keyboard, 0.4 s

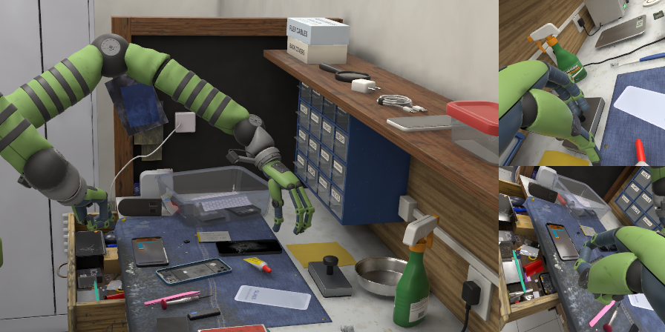R -302 626 1404, 8 98 15, 47 -17 87, 0, tips 35 91 109, 30 119 143, 5 30 68. L 109 644 1567, 13 97 -19, -69 23 69, 56, tips 15 -6 146, 23 -77 144, 6 -76 144. Camera 759, 1 30 95, 100 -3 0

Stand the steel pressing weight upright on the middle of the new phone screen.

R> a6 r7 s18 e2 L> d63 f17 s29 e4 l2
